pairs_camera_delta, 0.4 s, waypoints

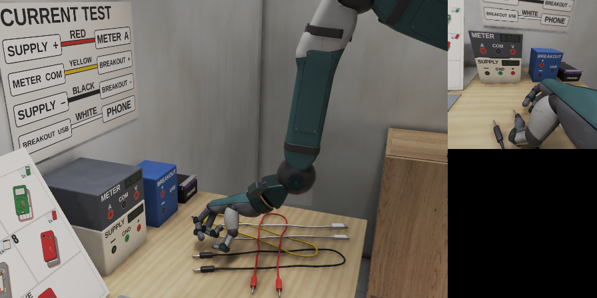R -37 200 881, -45 89 -11, -67 -25 70, 16, tips 17 24 106, 17 67 107, 6 44 73. Base. Camera 1330, 0 -94 -33

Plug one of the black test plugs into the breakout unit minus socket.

position x=+2 y=+32 z=+11 rotation rx=+0.1 ry=+0.1 rz=+0.0 grip=+1 thumb thumb_x=+0 thumb_y=+0 thumb_z=+1 index index_x=-1 index_y=+3 index_z=+1 middle middle_x=+0 middle_y=+0 middle_z=+2
